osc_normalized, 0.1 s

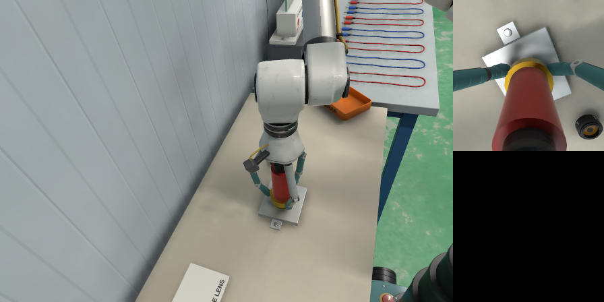R 400 -36 35, 0 0 -100, 52 -85 0, 50, tips 0 -30 199, 27 16 199, -27 16 199. Camera 308 371 614, 32 -63 -71, -94 -31 -15

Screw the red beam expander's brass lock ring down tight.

[0.000, 0.000, 0.000, 0.000, 0.000, 0.000, 0.59, 0.000, -0.126, 0.044, 0.161, 0.089, 0.075, -0.162, 0.096, 0.075]
